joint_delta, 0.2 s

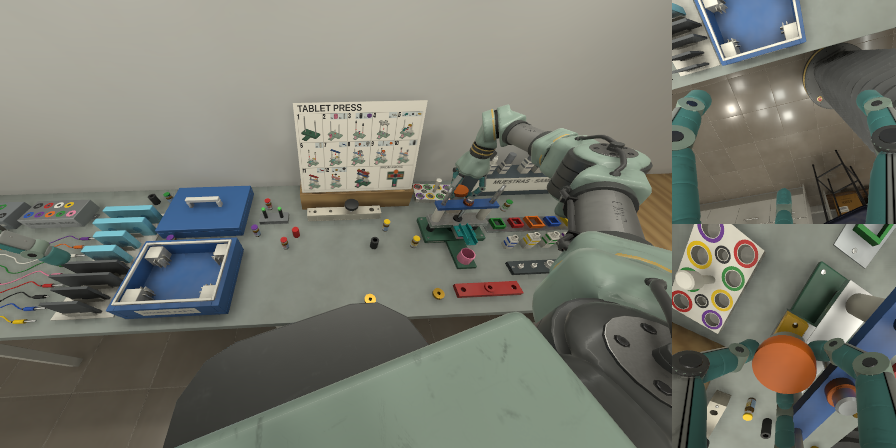R joints 80 61 -92 51 -115 95 -23, 505 -600 150, 0 1 -100, -96 27 0, 48, tips 0 -34 145, 28 17 145, -25 16 144. L joints 132 67 -96 122 -111 138 -83, 328 329 451, 0 0 -100, 0 -100 0, 142, tips 0 82 147, 71 -41 147, -71 -41 147. Torso joints 469. Base. Camera 97 -24 679, 59 -20 -78, -31 -95 0

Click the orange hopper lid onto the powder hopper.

R494494503487507497494485t500525491i472483486m526484487 L499499500499500500500500 B500500500
